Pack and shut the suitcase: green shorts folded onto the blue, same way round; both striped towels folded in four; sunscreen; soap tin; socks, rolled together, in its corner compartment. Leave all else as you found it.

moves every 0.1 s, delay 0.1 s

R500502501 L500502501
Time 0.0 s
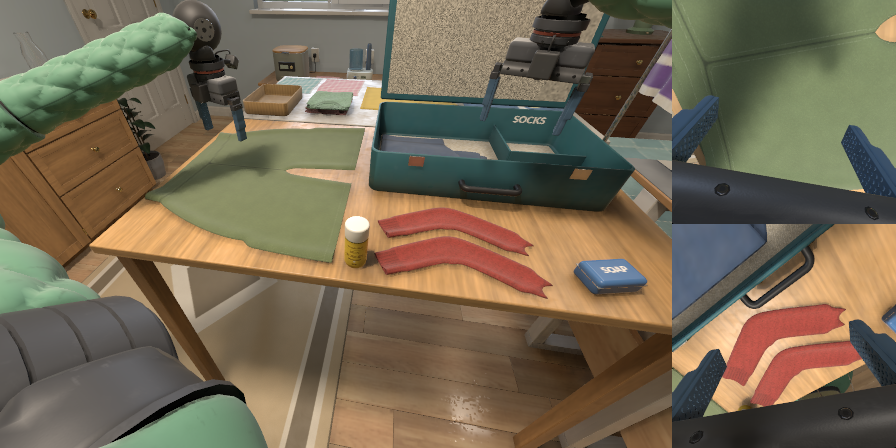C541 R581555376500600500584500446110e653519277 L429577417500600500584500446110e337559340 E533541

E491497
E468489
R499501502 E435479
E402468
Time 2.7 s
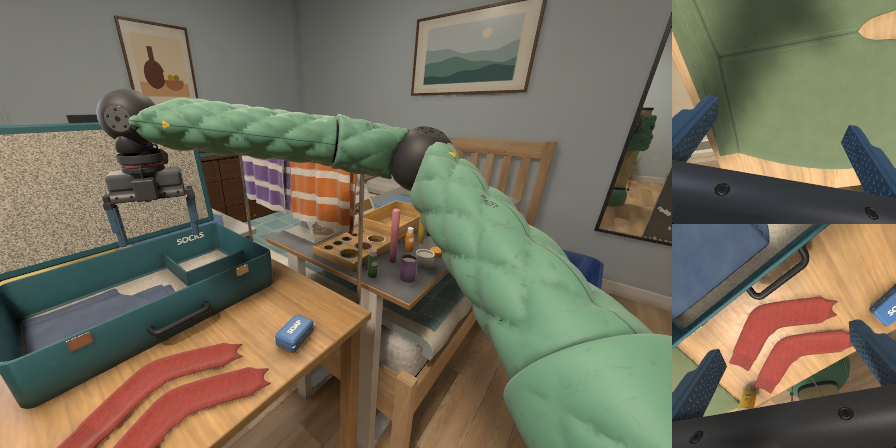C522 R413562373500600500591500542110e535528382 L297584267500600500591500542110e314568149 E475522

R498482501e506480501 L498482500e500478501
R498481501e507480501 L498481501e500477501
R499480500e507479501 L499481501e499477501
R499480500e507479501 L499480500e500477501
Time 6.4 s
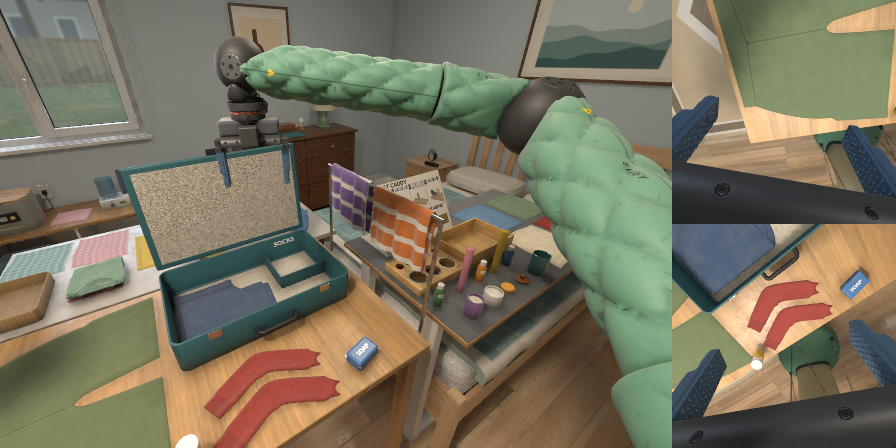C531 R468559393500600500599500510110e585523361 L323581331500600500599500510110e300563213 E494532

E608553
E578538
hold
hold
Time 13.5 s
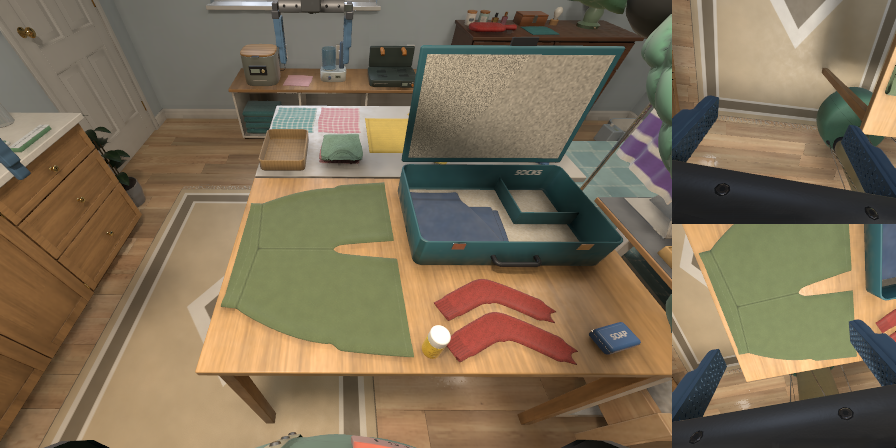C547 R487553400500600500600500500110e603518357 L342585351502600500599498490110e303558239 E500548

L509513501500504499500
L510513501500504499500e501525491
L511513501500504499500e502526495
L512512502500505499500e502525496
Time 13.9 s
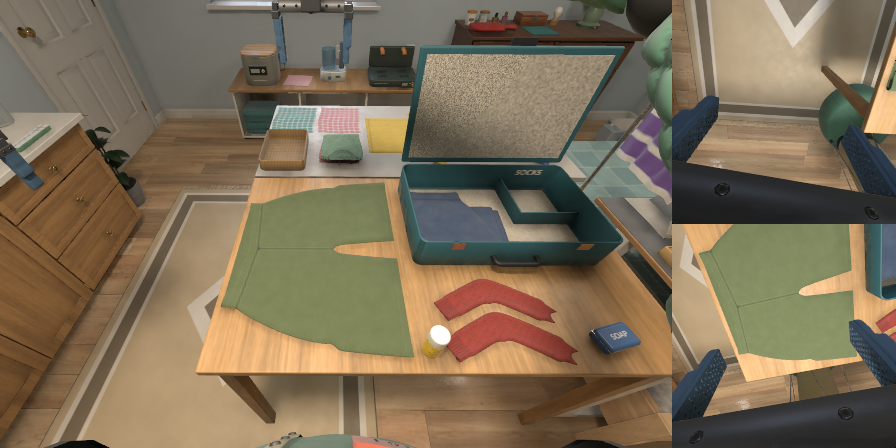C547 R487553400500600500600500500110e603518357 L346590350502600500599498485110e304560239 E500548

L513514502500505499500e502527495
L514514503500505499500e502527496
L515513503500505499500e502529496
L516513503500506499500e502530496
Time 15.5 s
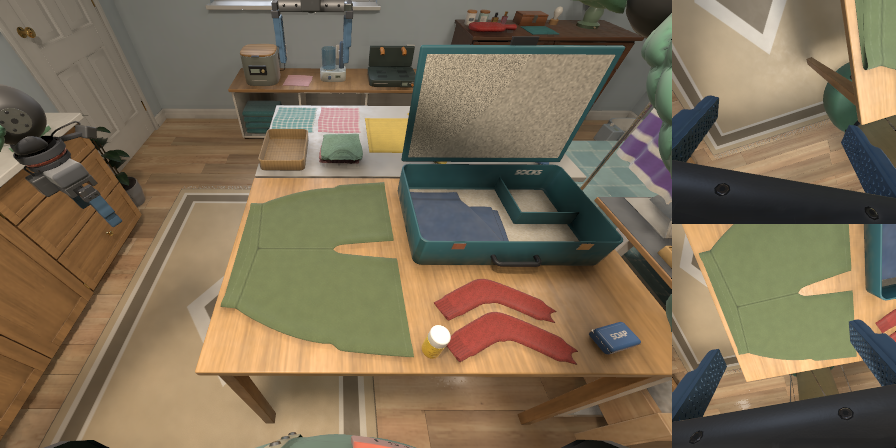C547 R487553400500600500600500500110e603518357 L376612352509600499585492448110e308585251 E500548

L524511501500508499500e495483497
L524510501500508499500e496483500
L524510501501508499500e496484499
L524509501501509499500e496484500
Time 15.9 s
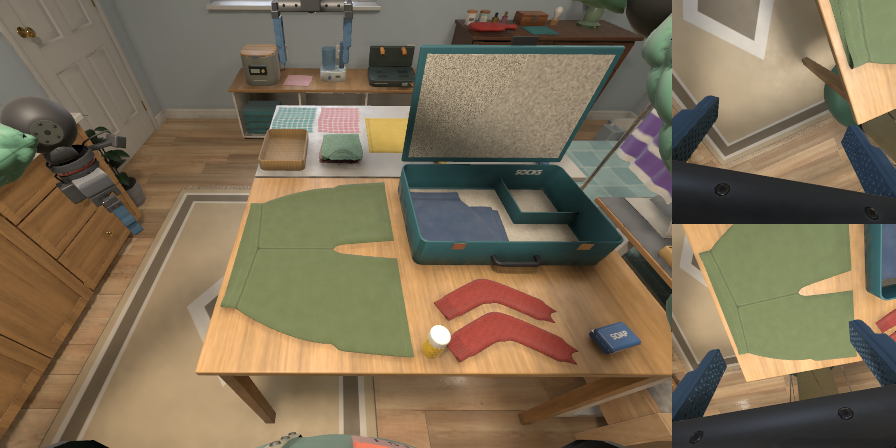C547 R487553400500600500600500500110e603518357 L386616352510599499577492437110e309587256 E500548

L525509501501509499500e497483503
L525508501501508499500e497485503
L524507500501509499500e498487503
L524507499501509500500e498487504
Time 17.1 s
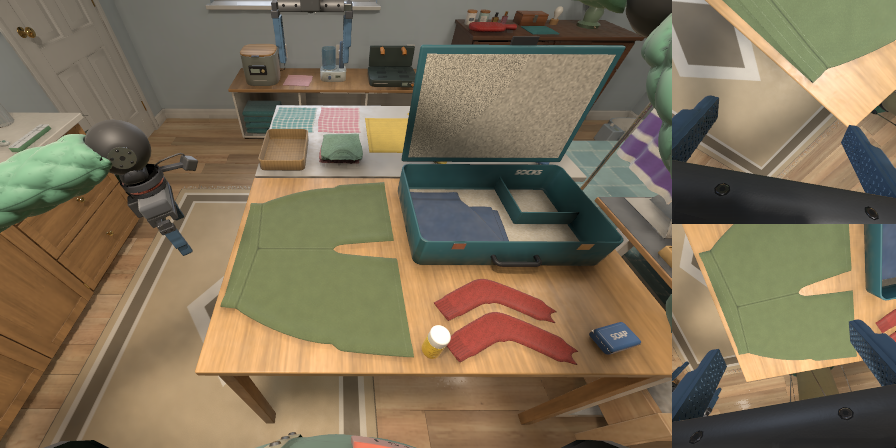C547 R487553400500600500600500500110e603518357 L415624349510599500546495411110e313584274 E500548

L517505496500508501500e498486505
L516504496501508501500e498486504
L515504496501508501500e499487504
L514503496500507501500e499488504
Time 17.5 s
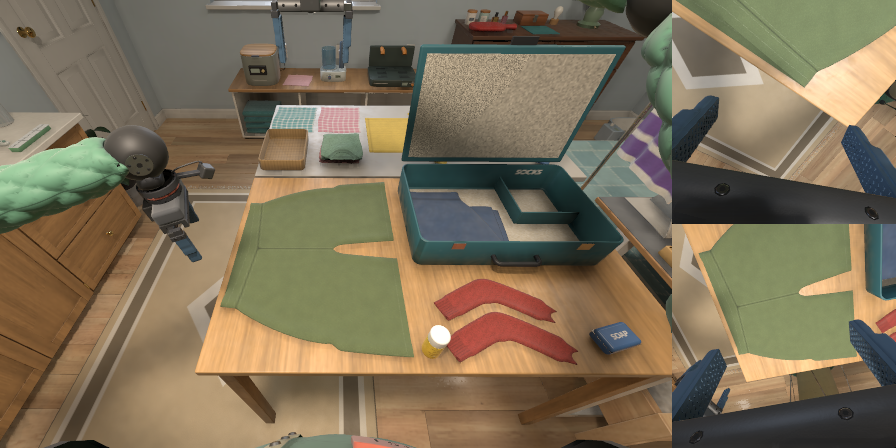C547 R487553400500600500600500500110e603518357 L422625346509600500535497406110e314581280 E500548

L513503495500507501500e498486503
L512504495501507501500e498487502
L511503496501507501500e499489502
L510503496500506501500e499488502
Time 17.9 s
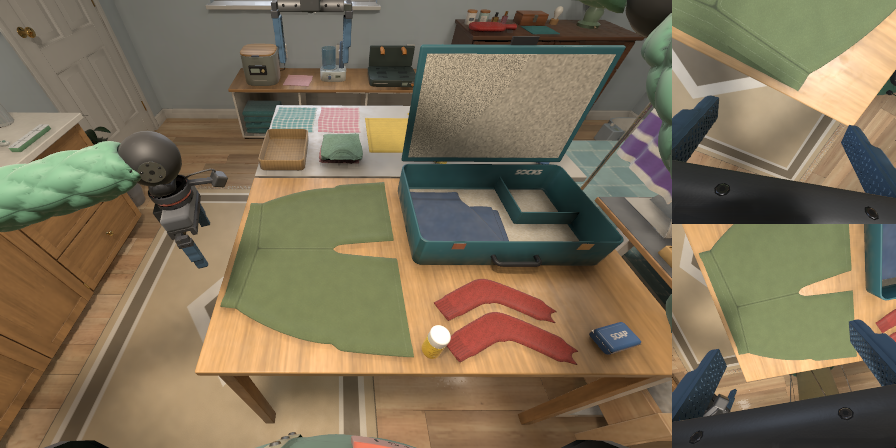C547 R487552400500600500600500500110e603518357 L427626344507600500525498403110e315577284 E500548

L509503495500506501500e498486501
L508503495500506501500e498489500
L507503496500505501500e500489501
L507503496500505502500e499488502
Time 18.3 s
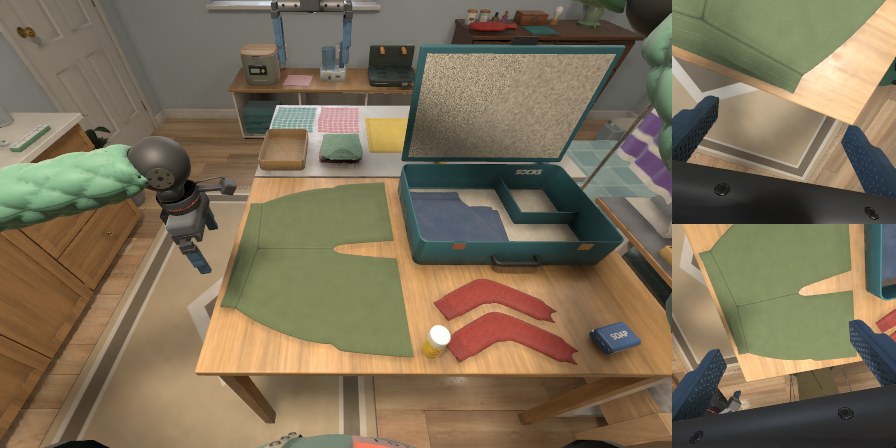C547 R487553400500600500600500500110e603518357 L430627341505600499516499401110e316574288 E500548

L506503496500505502500e499489501
L506502497500504501500e497488499
L505502497500504501500e498489499
L504502497500504501500e498490498
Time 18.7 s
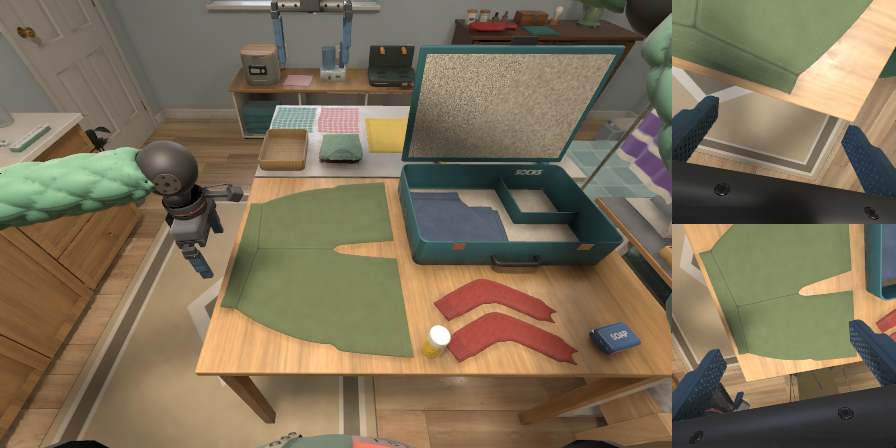C547 R487553400500600500600500500110e603518357 L433628339503600500509499400110e317570291 E500548

L503502497500503501500e498491497
L503502498500503501500e498493497
L503503498500503501500e498493497
L503502499500503501500e497492497
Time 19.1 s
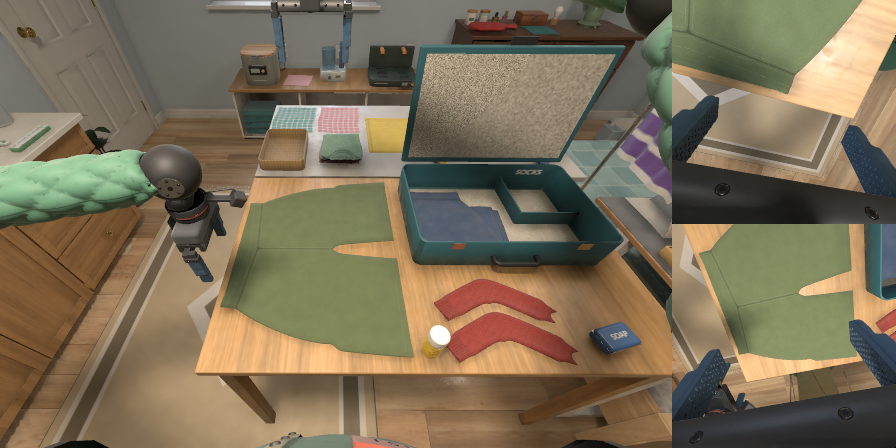C547 R487553400500600500600500500110e603518357 L434628337502600500504500400110e318568293 E500548

L503502499500502501500e497492497
L502501499
L502501499500501500500
L501502500500502500500
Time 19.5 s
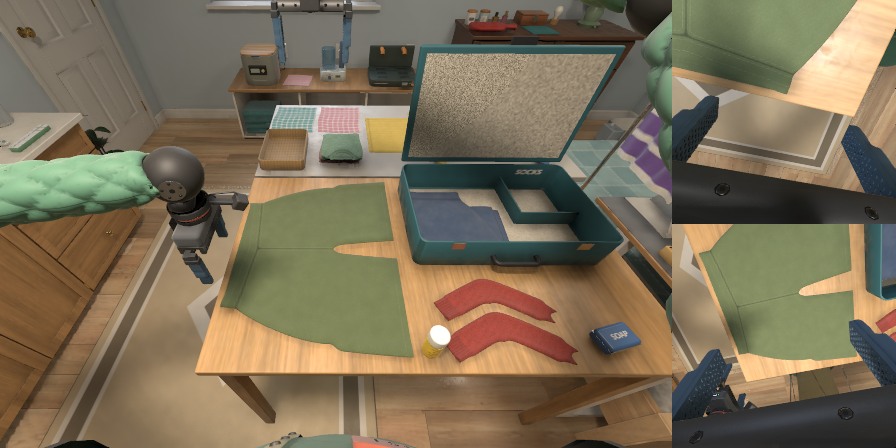C547 R487552400500600500600500500110e603518357 L434628336501600500501500400110e318566295 E500548

L501502500500501501500
hold
hold
hold
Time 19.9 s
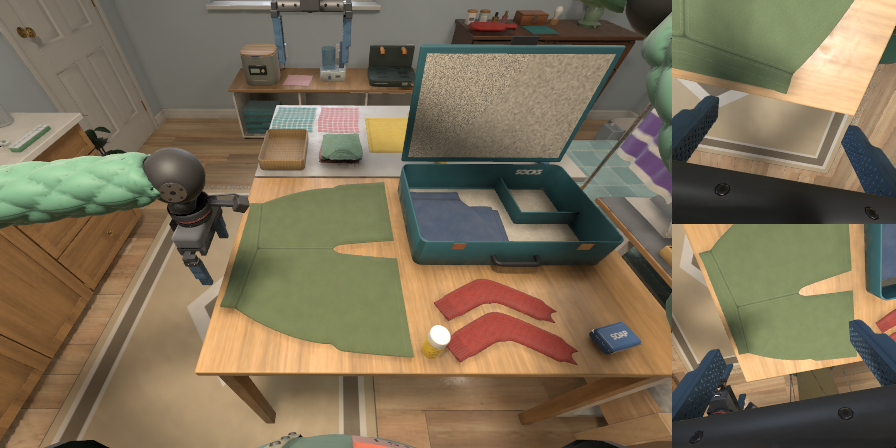C547 R487552400500600500600500500110e603518357 L434628336500600500500500400110e318566295 E500548

hold
hold
L502502502
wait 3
R506509496500504500500 L501502501
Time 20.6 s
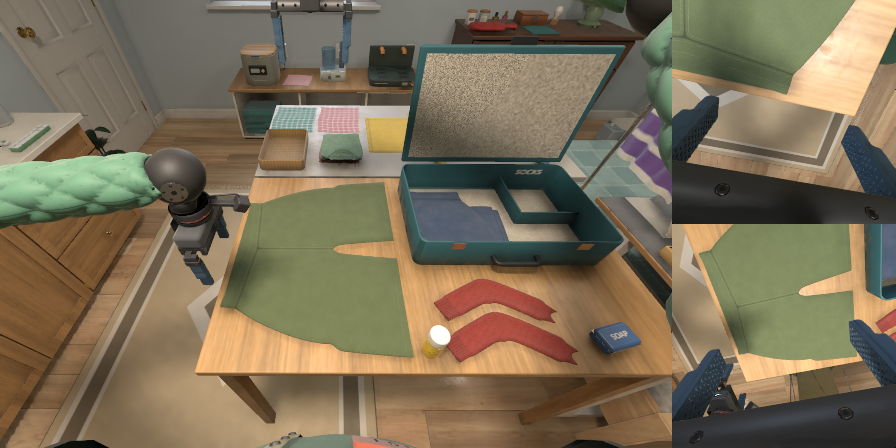C547 R487553400500600500600500500110e603518357 L435629336500600500500500400110e319566295 E500548

R511517491500507500497 L501503501500500500497e497496494
R514522489500509500500 L502504501e497495495
R514522488500510500500 L502504501500500500495
R514523488499510500500 L502505501
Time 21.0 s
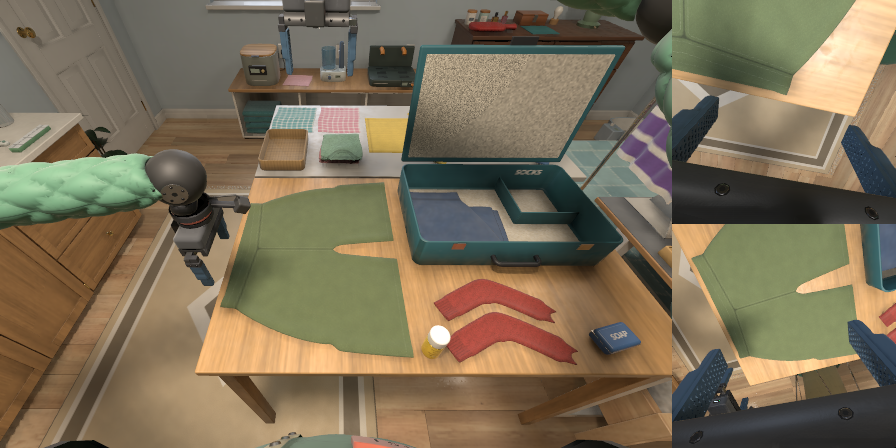C547 R490558396500600501600500491107e608520356 L435629336500600500500500400109e319566295 E500548

R515524487499510500496 L502505501
R515525486500510501500 L502505501
R515526484500511501500 L502506501500500500496
R515526484499512500500 L502507500
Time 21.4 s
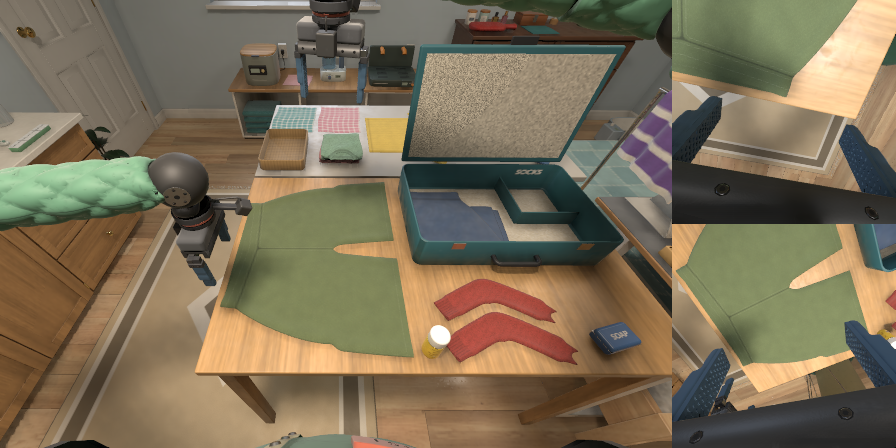C547 R496568390500600501597500476103e616524353 L435631336500600500500500400105e319566296 E500548

R515527484499512500496e518501491 L502507500
R516528483500512500500 L502507501
R516529482500513500497 L502507501500500500495
R515530481499513500500 L502508500
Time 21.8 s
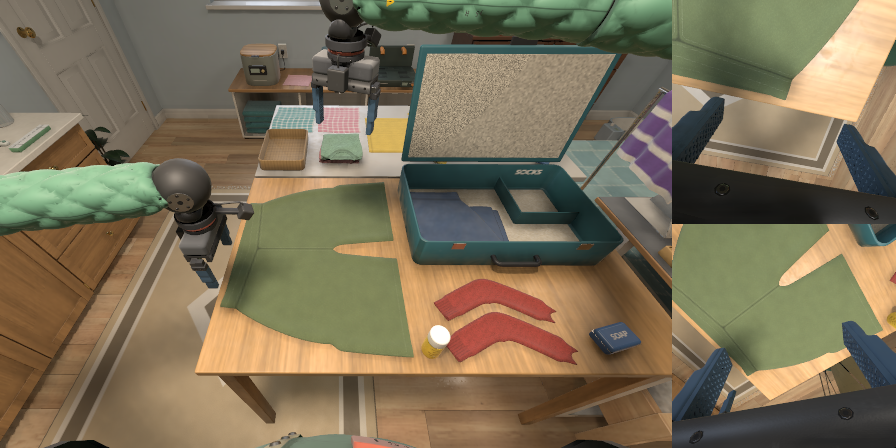C547 R503579382500600501591500458099e624527350 L435634336500600500500500400101e319567296 E500548

R515530481499513500500 L502509501
R515531480500513500500 L503510501
R514529481500513500495e517502490 L503510500500501500495
R514531479499514500500 L502511499
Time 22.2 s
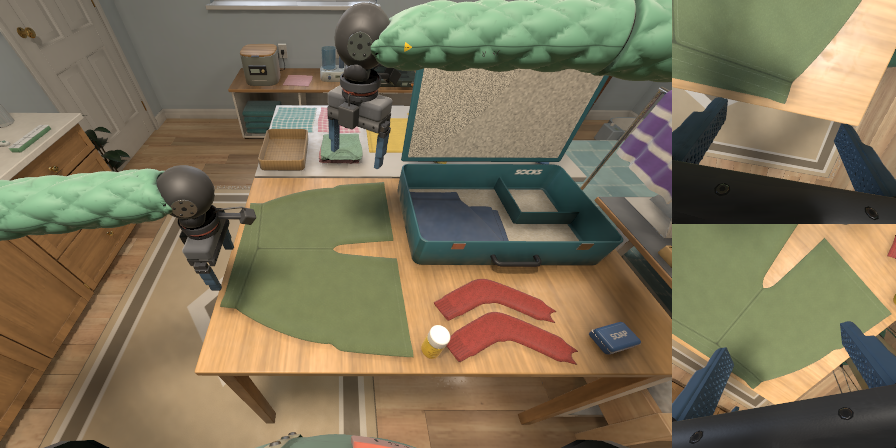C547 R509592373500600501581500441096e631533347 L436637336500600500500500400096e319569297 E500548

R514531479500514500500 L502511500
R514532479500514500500 L502511500
R514532479500514500495 L503511500500500500495
R513532478499514500500 L502511500
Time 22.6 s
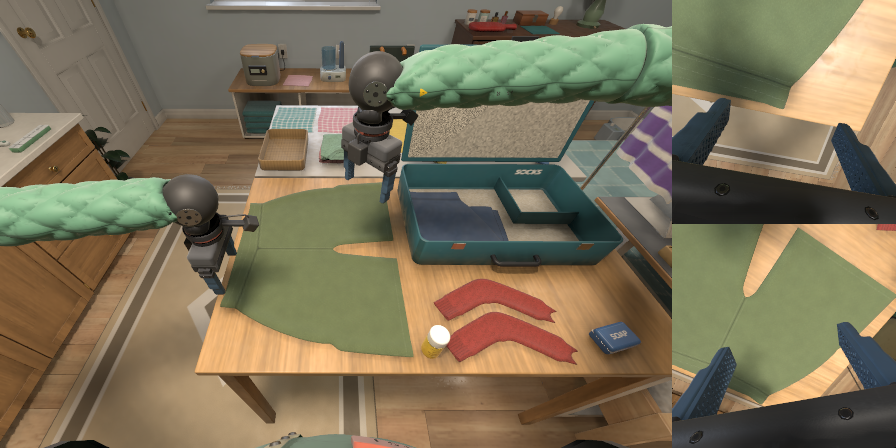C547 R515605363500600501566500425091e637538344 L437641335500600500499500400091e320571297 E500548

R512531478499514500500e513508492 L502512500
R511531478500514500500 L502512500
R511532478500514500496 L503512500499500500496
R511531478500514501500 L503512500
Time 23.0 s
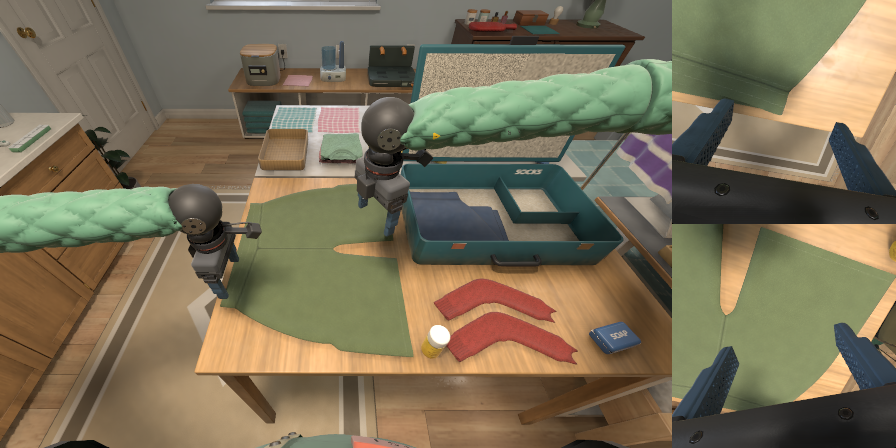C547 R520618353500600500548500413086e642544341 L437645335500600500499500400086e320573298 E500548

R510532477500514501496 L502513500500500500496
R509531477500513500500e506513495 L502513500
R508531477499511500496e505513496 L502513499500500500496
R508529478499508500500e505514495 L503513499
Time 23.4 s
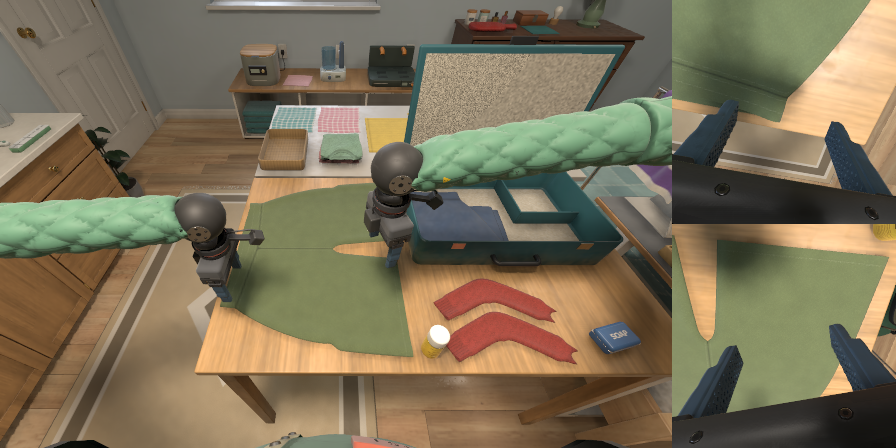C547 R524632343500600500529500404078e646552338 L438651334501600500499500400078e321576298 E500548

R508530478500506500497e505517495 L503514500500500500497
R507529479500505500500e506517495 L503514500
R507528478500505500496e504515496 L503514500500500500496
R506527478500505500500 L502515499e499501498
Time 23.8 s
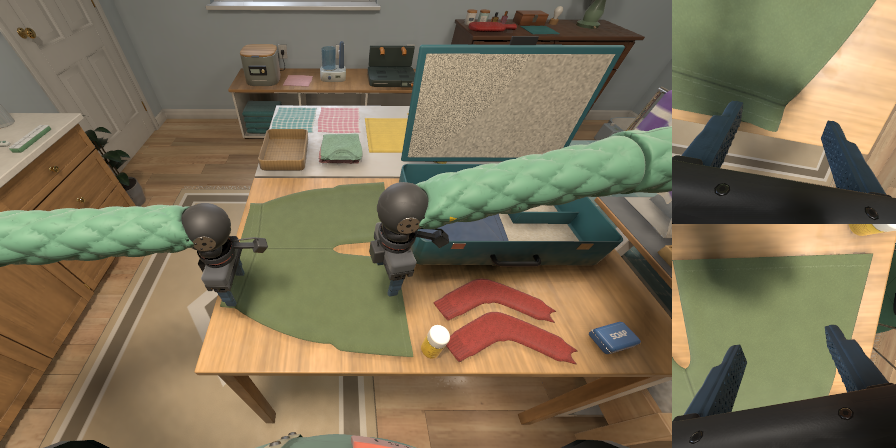C547 R527645333500600500519500402071e648561336 L439656334501600500499500400071e322578299 E500548

R506527479500505500497 L502516499500500501497
R506526479500505500500 L502515500
R505526479500505500496 L502516499500500500496
R504525480500504500500 L503515499
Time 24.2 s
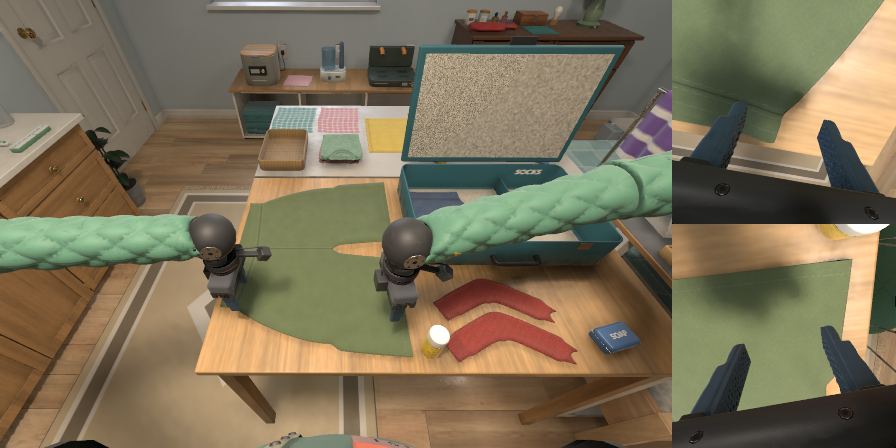C547 R529656323500600500511500401064e649569334 L439662333500600500499500400064e323580300 E500548

R505524481499504500500 L503514499
R505523481499504501500 L502514499
R503521483500504501495e500515496 L502514499500500500495
R503520483500504500500 L502513499
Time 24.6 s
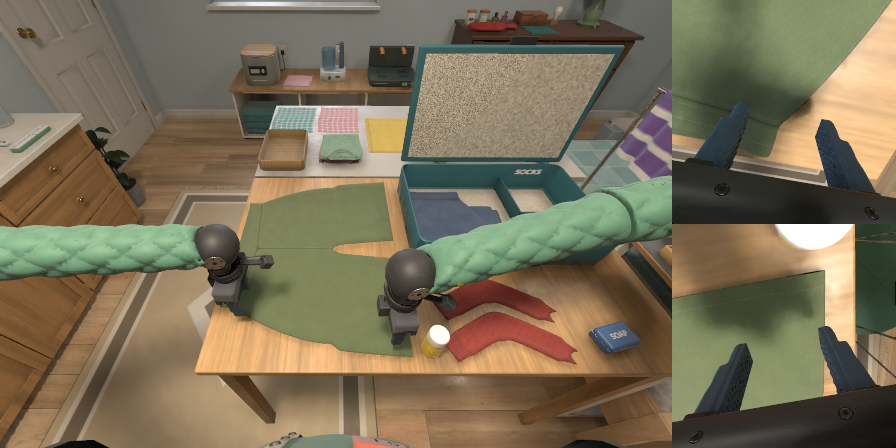C547 R531666314500600500505500400060e651578332 L440668332500600500499500400060e324583301 E500548

R503518485500503500500 L502512500
R502512491500502500500 L501508500
R501505498
hold
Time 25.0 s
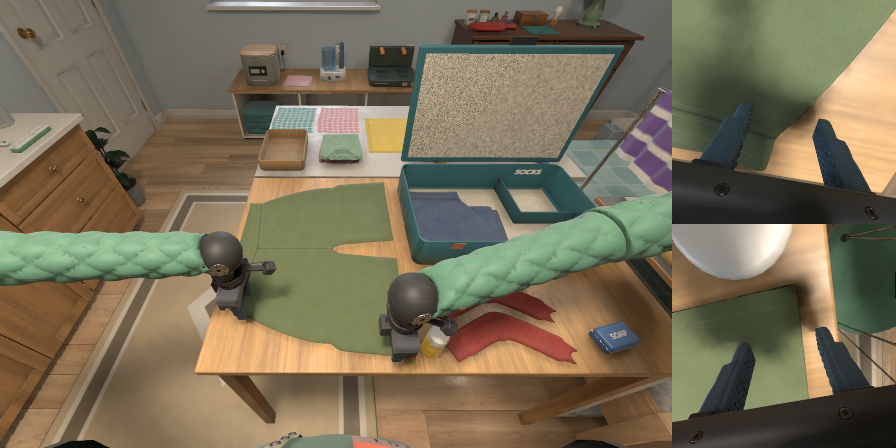C547 R531672308500600500500500400055e650584330 L440673332500600500499500400055e325586301 E500548

hold
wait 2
R501502502
R501503503
hold
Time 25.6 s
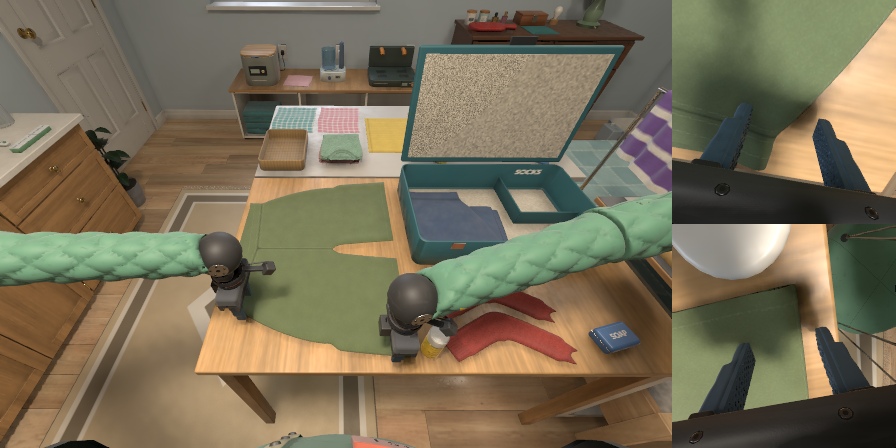C547 R531672308500600500500500400055e650584330 L440672332500600500499500400055e325586301 E500548

hold
hold
R501504500 L501504501
R501506500 L501506501
R501507501 L501507500
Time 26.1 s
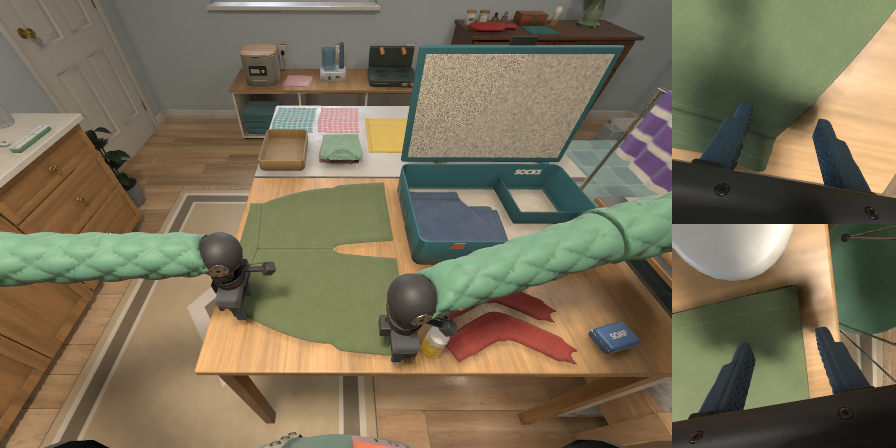C547 R531673308500600500500500400055e650584330 L440673332500600500499500400055e325586301 E500548

R501508501 L501507500
R501508500 L501508500
R501508500 L501508501
R501508501 L501508501
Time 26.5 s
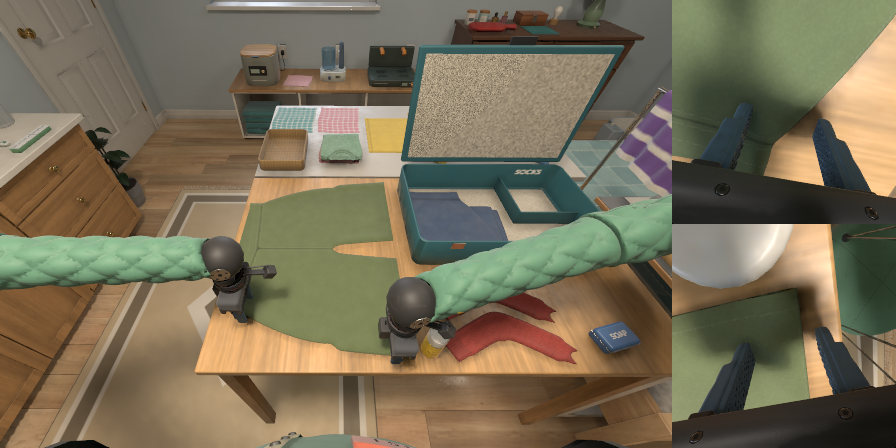C547 R532676308500600500500500400055e650586330 L440676331500600500499500400055e325587301 E500548

R501508501 L501508501
R501508501 L501507501
R501507501 L501506501
hold
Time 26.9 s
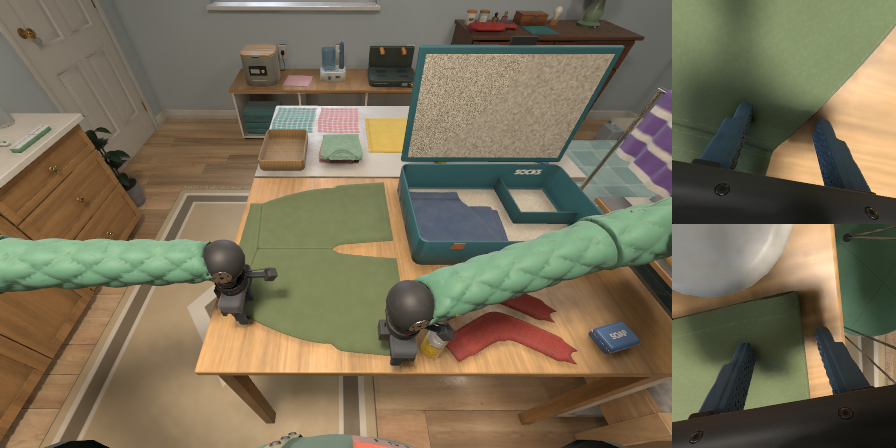C547 R532678308500600501500501400055e650587330 L440678331500600501499501400055e325588301 E500548

hold
hold
R501505502498500500494 L501504502499500500494
R501505503498500500488 L501504503499500500488
R501505504 L501504504
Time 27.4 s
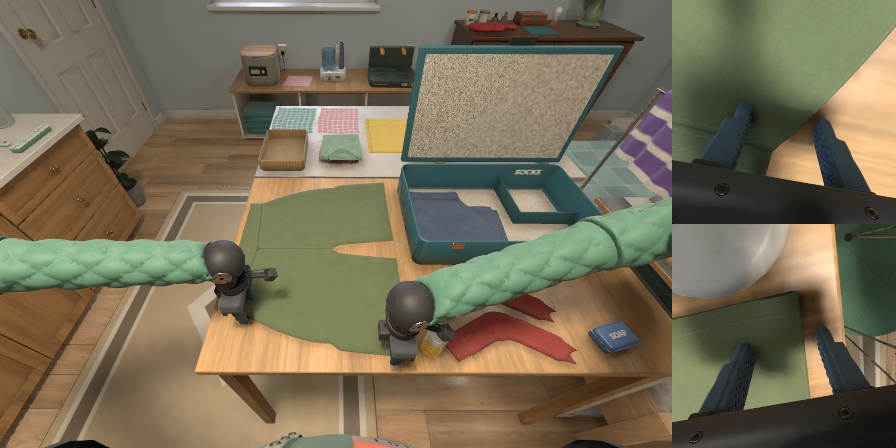C547 R532678308500600501500501400055e650587330 L440678332500600501499501400055e325589301 E500548

R501505504499500500488 L501504503499500500490
R501505504 L500504503
R501505503499500500490 L500504503498500500490
R501505504499500500490 L501504503499500500490
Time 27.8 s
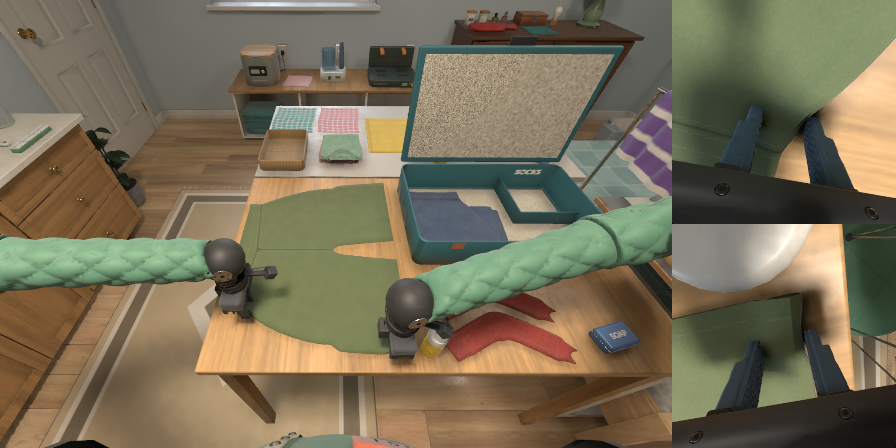C547 R532678309500600501500501400037e650587330 L440678333501600501499501400037e326589302 E500548

R501505503499500500495 L501504503499500501496
R501505503 L501504503
R501505503499500500493 L500504503499500500493
R501505504 L500504504
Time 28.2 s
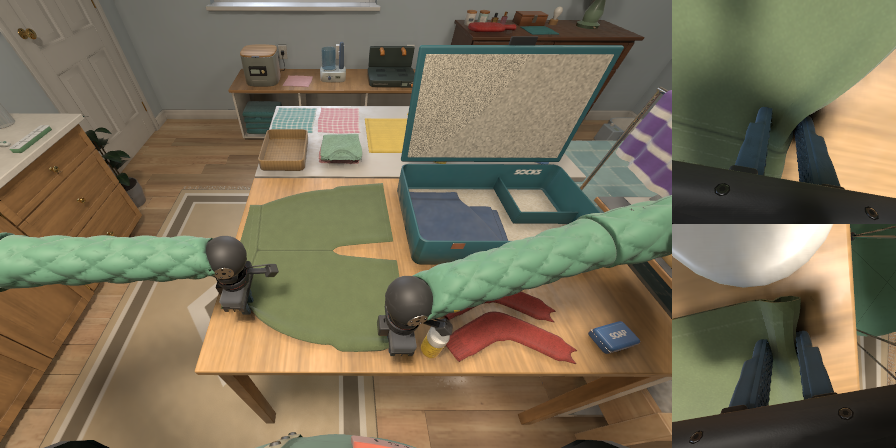C547 R531678311500600501500501400022e650587330 L441678334500600500499500400023e326589303 E500548

R501505503499500500494 L500504504500500500495
R501505504e499498502 L500504504
R501505504499500500493 L500504504499500501496
R501505504499500500493 L500504504
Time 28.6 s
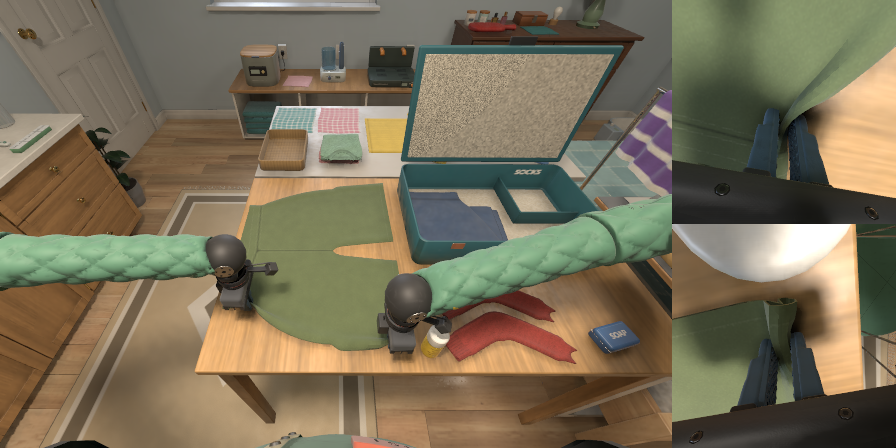C547 R531678312500600500500500400013e649586331 L440678335501600501499501400011e326588303 E500548

R501505505500500500494 L500504504
R501505505500500500494 L500504504500500500500
R501506505 L500504504e497494498
Le498495498
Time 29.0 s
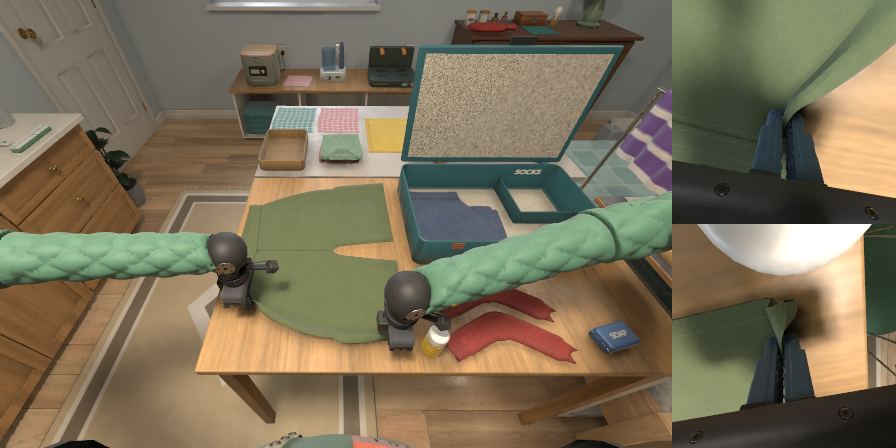C547 R531678313500600500500500400004e649585331 L441678336500600500499500400006e326588303 E500548

hold
hold
hold
R502497502 L500499502
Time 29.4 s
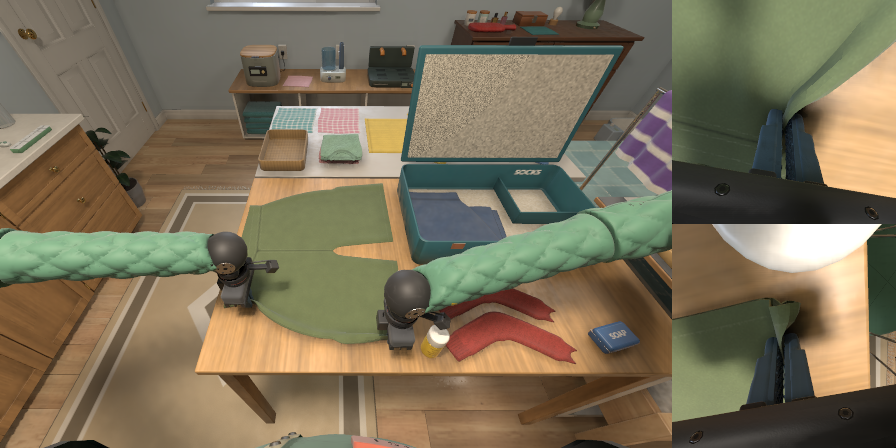C547 R531678313500600500500500400004e649585331 L440678337500600500499500400006e327588304 E500548

R502489503499500500500 L501493503499500500500
R501483504 L501489503498500500495
R501480504498500500500 L501487503
R501480505 L501487503498500501500
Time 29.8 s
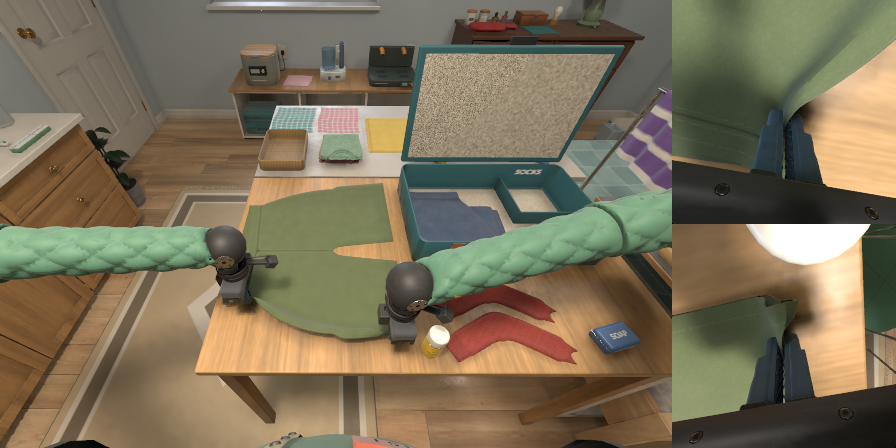C547 R532672314500600499500499400004e650582330 L440674337501600498499498400005e326586304 E500548

R501480507498500500500e502483502 L501487505
R501480507e501481503 L501487506498500500500
R501479509498500500500 L501487506498500500500
R501479510497500500500 L501486507498500500500
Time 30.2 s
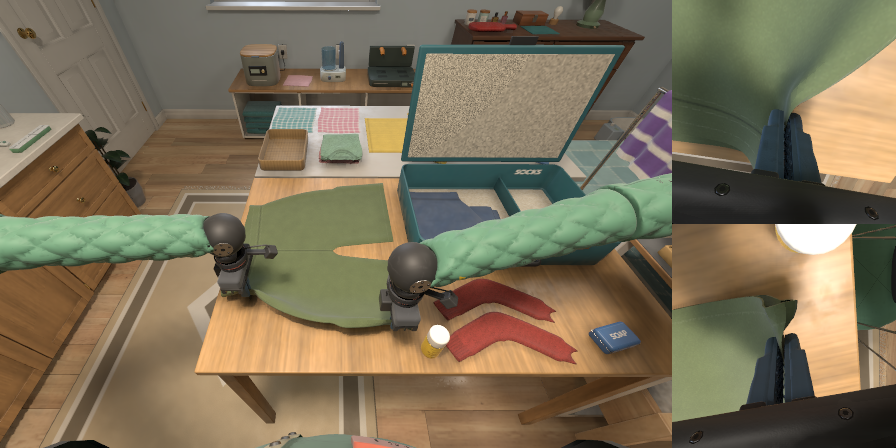C547 R532662316500600496500496400004e652575331 L441668339500600496499496400003e326584305 E500548

R501479511 L500487508498500500500
R501478515498500500500 L500486511498500500500
R501479517498500500500 L501486511498500501500
R501479519498500500500 L501487512497500501500
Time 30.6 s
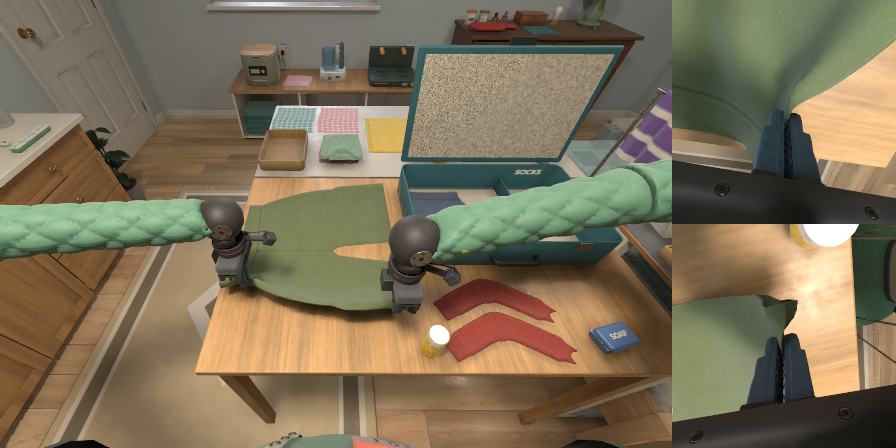C547 R532652322500600493500493400004e653568331 L441661343501600493499493400003e326581306 E500548

R501479521498500500500 L501487514
R501481522497500500500e500481501 L501488515498500500500
R501482523e500481501 L501489515498500500500e500490503
R501484523498500500500e500484500 L501489515498500500500e500489503
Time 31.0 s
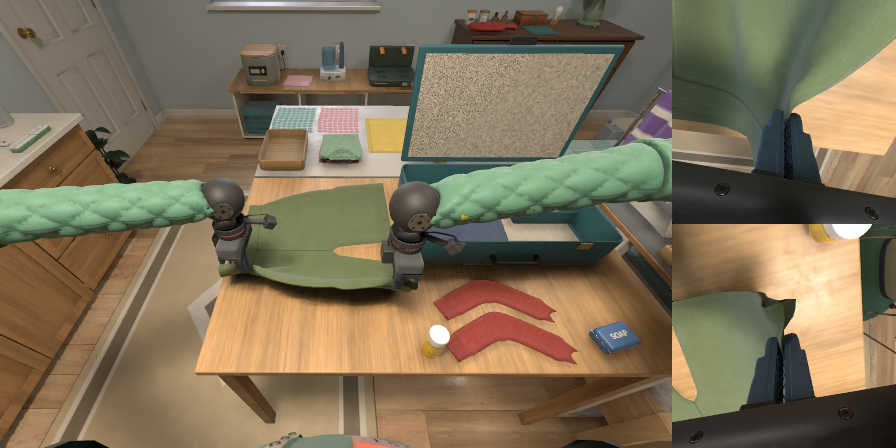C547 R532642331500599490500490401004e653561331 L441655348500600490499490400003e327578308 E500548

R501484524498500500500 L501489516498500500500e501491503
R501485525498500500500 L501492517498500500500e502493504
R501486527498500500500 L501491518498500500500
R501487528498500500500 L501491519498500501500
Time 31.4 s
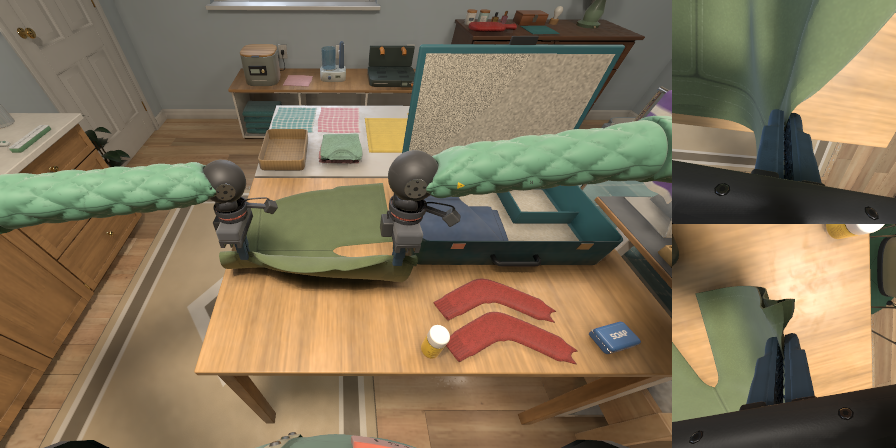C547 R532635341500599487500487401004e653556332 L441650355501599487499487401003e329575312 E500548

R501488529498500500500 L500492519498500501500
R501490528 L501494519498500500500
R501492528499500500500 L501495519498500500500
R501494528498500500500e497490503 L501496518498500500500
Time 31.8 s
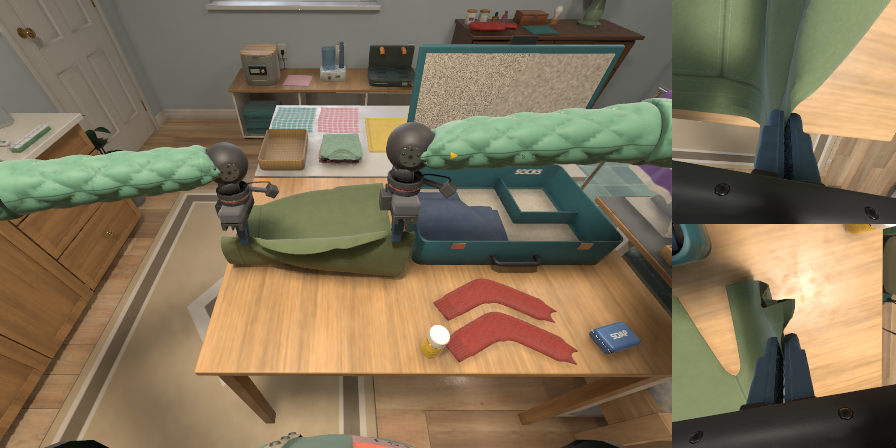C547 R532629353500599484500484401004e651553333 L441646363500599484499484401003e332574315 E500548

R501496528498500500500e495492504 L501498518498500500500
R501497527e496494503 L501499518
R502498527499500500500e497494503 L501499518499500501500e503494505
R501498526498500500500e495494504 L501499518498500501500
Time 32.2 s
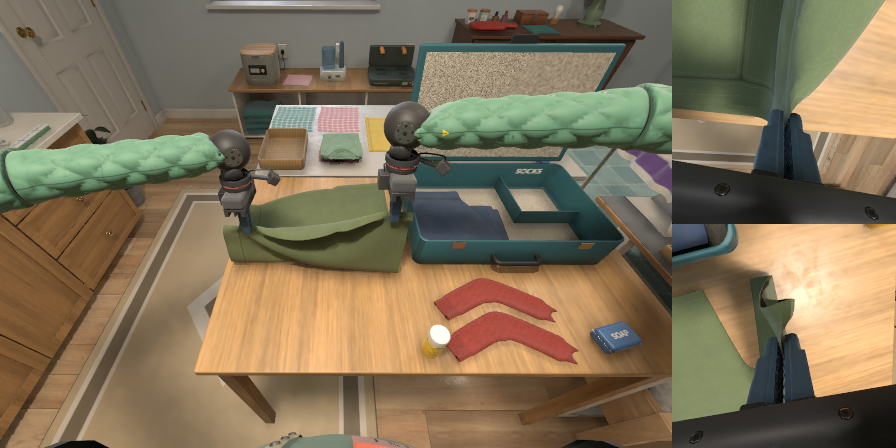C547 R532626365500598482500482402004e648551336 L441644370500598482499482402003e334573319 E500548

R501499525e495494504 L501498517498500500500
R501500524499500500500 L501500516
R501499525499500500500 L501499516499500500500
R501500524499500500500 L501501515
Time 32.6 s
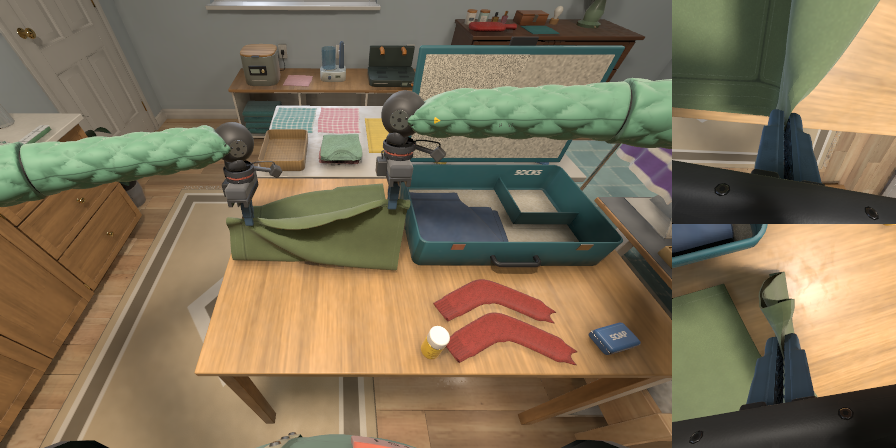C547 R532626375500598480500480402004e645551339 L441644377500598480499480402003e337573322 E500548

R501500523499500500500 L501501516499500500500
R502501521499500500500 L501501514498500500500
R501502519499500501500 L501501512
R501502511 L501501508
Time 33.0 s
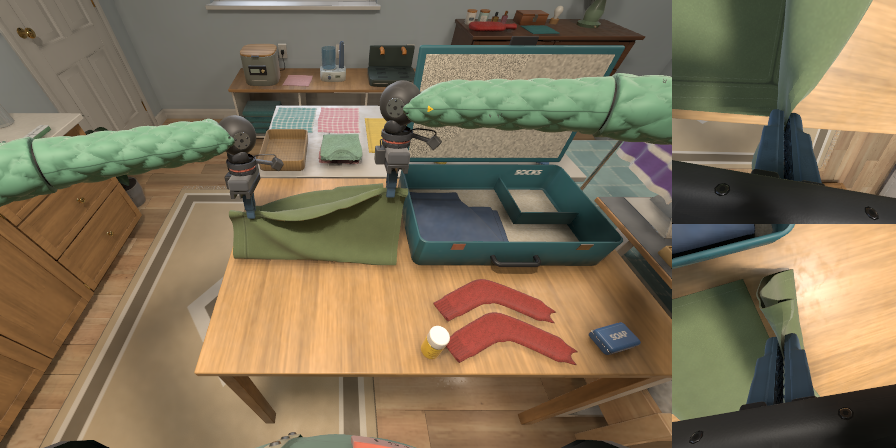C547 R532625384500597478500478403004e641552341 L441644383501597477499477403003e340573325 E500548

hold
hold
hold
hold
